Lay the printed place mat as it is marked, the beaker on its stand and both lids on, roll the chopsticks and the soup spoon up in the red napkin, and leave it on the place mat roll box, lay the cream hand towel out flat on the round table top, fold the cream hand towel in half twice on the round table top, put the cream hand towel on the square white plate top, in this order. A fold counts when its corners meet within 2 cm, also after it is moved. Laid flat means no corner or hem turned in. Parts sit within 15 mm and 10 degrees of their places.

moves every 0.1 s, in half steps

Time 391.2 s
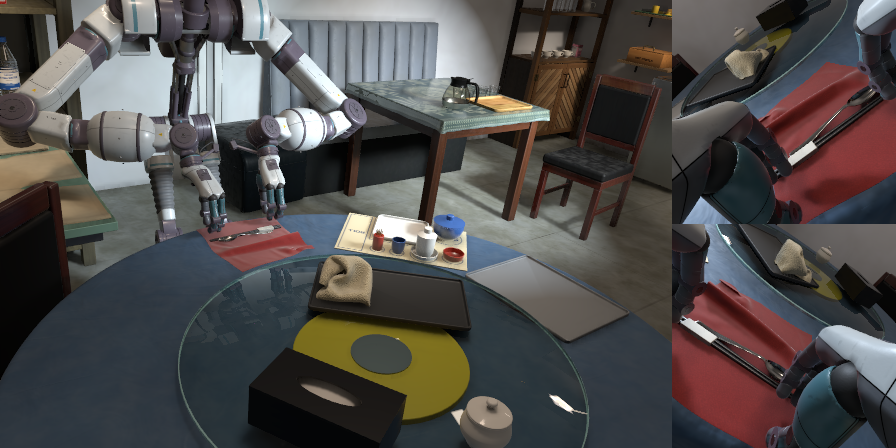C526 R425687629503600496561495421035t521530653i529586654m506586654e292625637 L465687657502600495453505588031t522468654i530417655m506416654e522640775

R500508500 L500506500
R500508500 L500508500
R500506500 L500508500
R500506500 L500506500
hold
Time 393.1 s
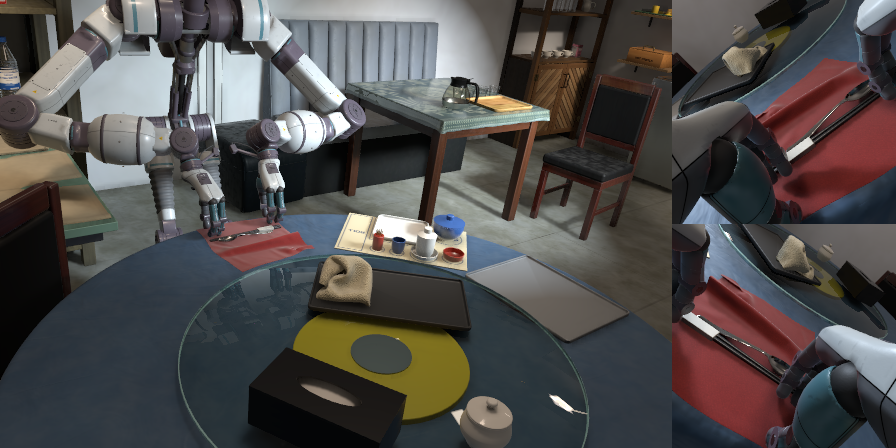C526 R425690629503600496561495421035t521530653i529586654m506586654e292627638 L465689657502600495453505588031t522468654i530417655m506416654e521641775

hold
hold
hold
L500502500
L500504500
Rt500499501
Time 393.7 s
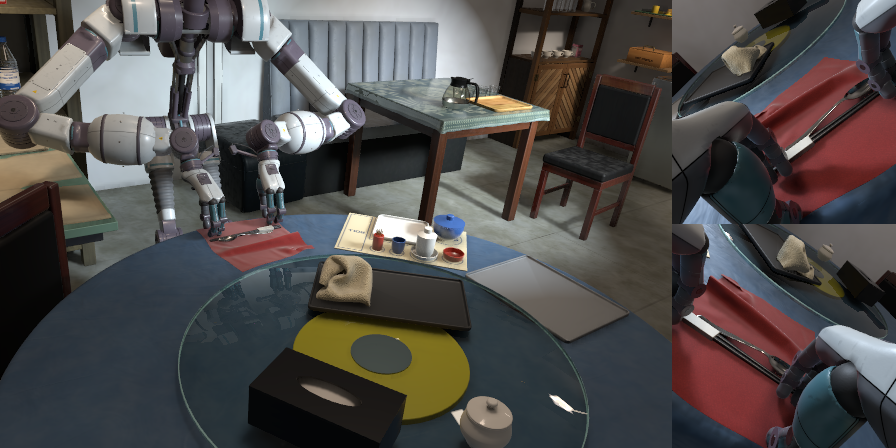C526 R425690629503600496561495421035t521530653i529586654m506586654e292627638 L465690657502600495453505588031t522468653i530417655m506416654e521641776

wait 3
Rt500498500 L500504500t500499500
L500506500
hold
hold
R501504497t500501500i500499500m500499500 L502506496t500499500i500501500m500501501
Rt500502500m500500501 Lt500497499i500502499m500500501
R502504496t501508498i500495499m500498499 L504506495t501491498i500505499m500502499
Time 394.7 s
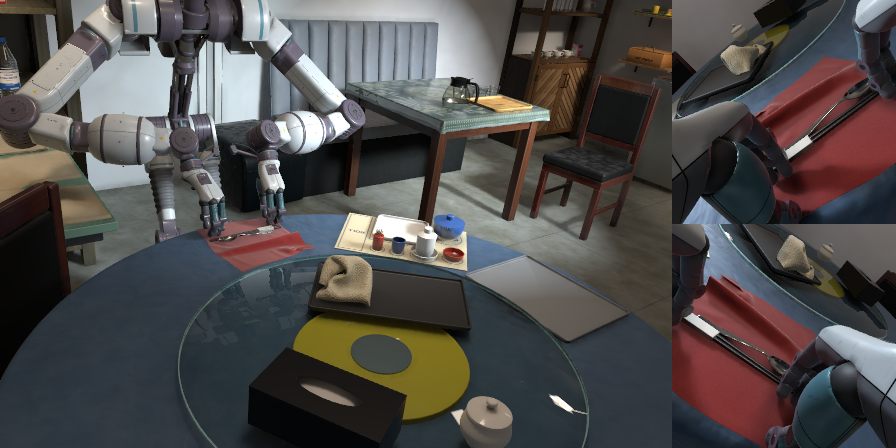C526 R425690629503600497561496421034t521531653i529585654m506586655e292627638 L465690657502600496453505588029t521467653i530418654m506417655e521642775

R503504493t501512498i500494499m500497499 L504506495t501487497i500507498m500503498
R505504492t501515497i500491498m500495499 L503504493t501485496i500508498m500504498
Rt500509498i500494499 Lt501487497i500507498m500504499
R502500496t500508498i500494499m500496499 L502500496i500505499
R502500496t500504500i500497500m500497500 L503498498i500504499m500503499
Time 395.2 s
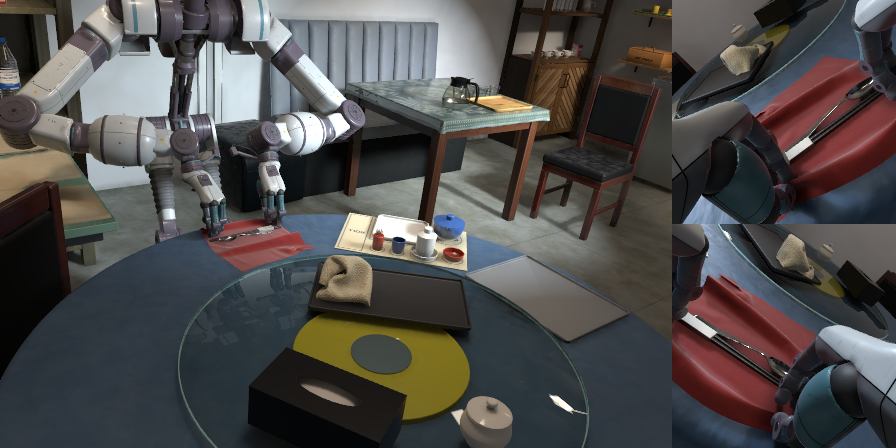C526 R426690627503600496561495421010t522547650i529575652m506580653e292627638 L466691656502600495453505588003t523449649i530429652m506422653e521642775

R503500498t499491503i500504502m500500501 L502498496t500497500i500503500m500503500
R503500498t499493503i500502502m500498501 L502500496t500497499i500503500m500503500
R504500495i500500501m500497501 L502500496t500496499i500504499m500503500
Rt500500501i500496500m500496500 L502500496t500495499i500505499m500503500
R502502496m500496500
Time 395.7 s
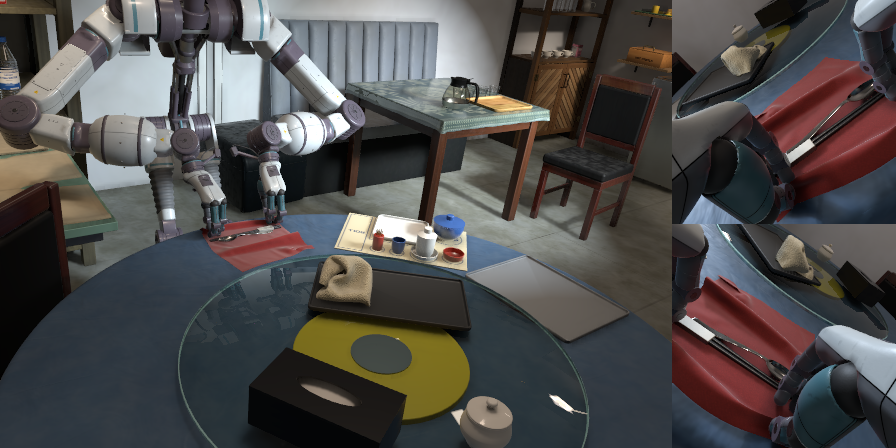C526 R426690627503600496561495421013t522541653i529575654m506576654e293627638 L466691655502600495453505588000t523448650i530430652m506427652e521642774

R502504496t500502500i500499500m500499500 L502500496i500506499m500502500
R504504495t501508498i500496499m500498499 L502500496t501494498m500502500
R504504495t501511497i500494498m500498499 L502500496t501493498i500507498m500502500
Rt501514496i500492498m500496499 L502502496m500502500
R502500496t500508497 L502500496t501492498
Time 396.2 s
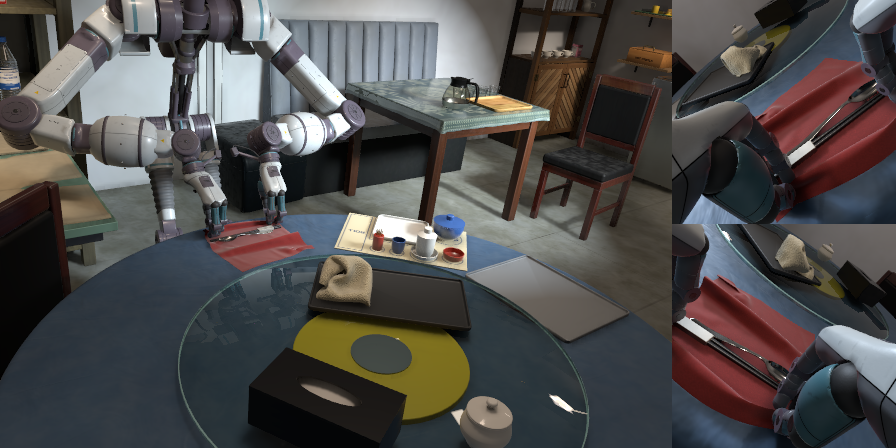C526 R427691626503600496561495421000t523553650i529568653m506572653e294627637 L466691654502600495453505588000t522448650i530430653m506430652e521642774

R502500496t500507498i500496499 L502500496i499508498m500502500
R502500496t501507498i500495498m500498499 L502500496t501492497
Rt501507498i500494498m500498499 Lt501491497i499509497m500502500
R502500499t501507498m500497499 Li500509497
hold
Ri500493498 Lt501490497i500510497m500501500
Rt501507497i500492497m500499500
hold
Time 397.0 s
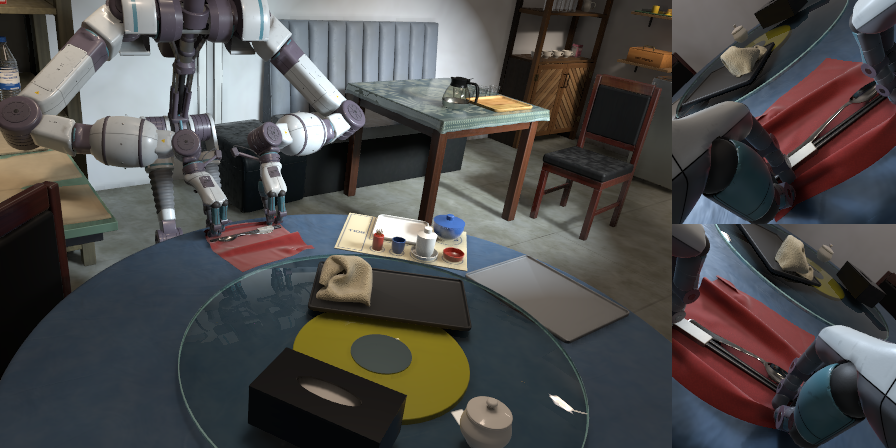C526 R428690625503600496561495421000t522555650i530567653m506568652e294627637 L467691654502600495453505588000t522448651i530430654m506433652e521642774

Rt501508497 Lt501489496i499511496m500501499
Lm500502500
Rm500499500
Lm500501500
hold
L500498500t502488496
R500498500
R501496497 L502496499
R501492497e501492494 L502494496i500512496
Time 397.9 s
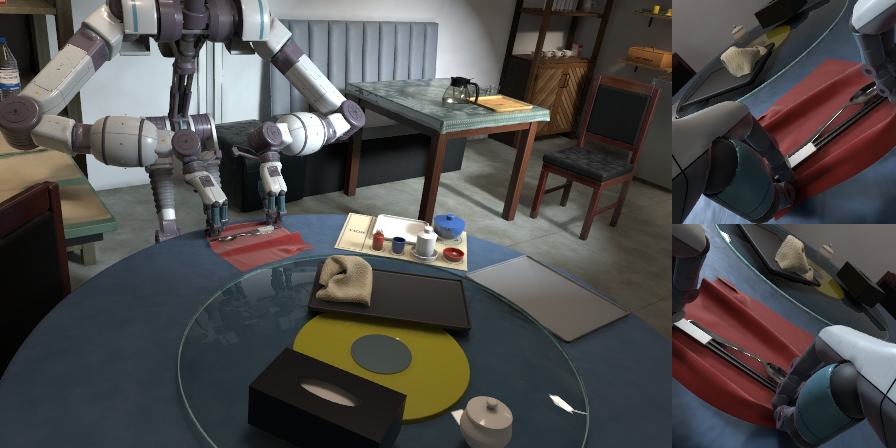C526 R428690625503600496561495421000t521555650i530567653m506568652e294627637 L467690653502600495453505588000t522447651i530430654m506434652e521642774

R502490496e502490492 L502490496
R503490498 L502488496e506492491
R503490498 L502490496m500501500
R504490495 L504490495
R505490492 L504492495i499512496
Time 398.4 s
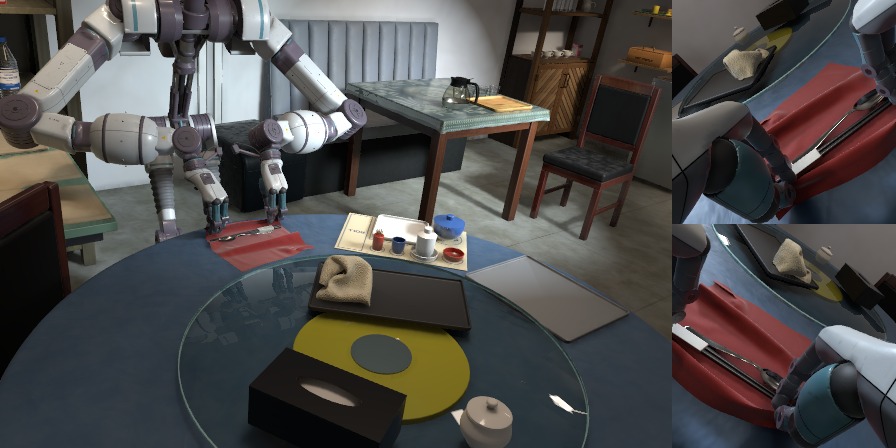C526 R428688624503600496561495421000t521555650i530567653m506568652e295625636 L467688652502600495453505588000t522447652i530430655m506434653e522640772

R506492491 L506492491
R506494491 L508494490m500501499
R507496488 L507494488t501487495
R507496488 L507494488i499512495
R507496488 L505496490
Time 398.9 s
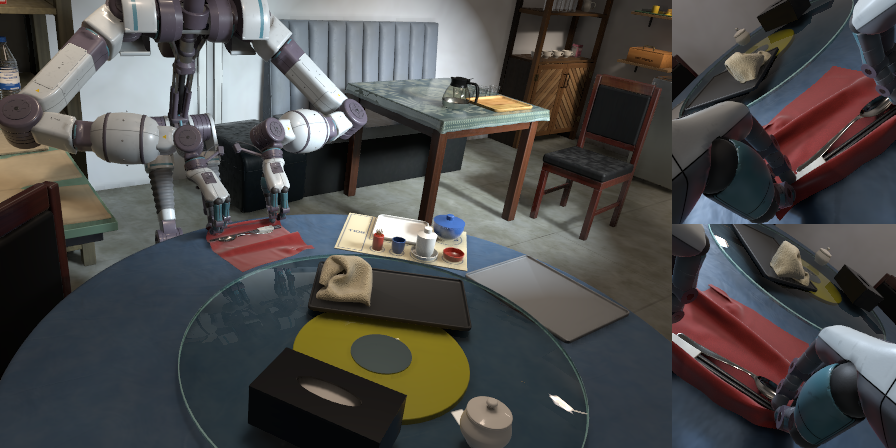C526 R430686622503600496561495421000t521555650i530567653m506568652e296625635 L469686650502600495453505588000t522448652i530431655m506435652e522640770

R507498488 L508498490
R507498488 L508498490
R507500488 L507500488
R507500488 L507502488
R508500487 L507502488
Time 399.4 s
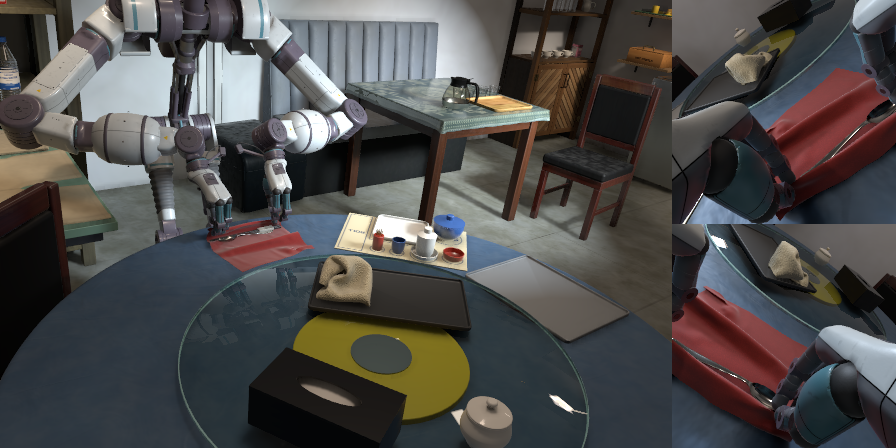C526 R432686619503600496561495421000t521555650i530567653m506568652e298625634 L471686647502600495453505588000t521448652i529430655m506434652e522639769

R510500489 L507500488
R510502489 L507500488
R508500490 L507500488
R506500491 L506500491
R503500493 L506500494
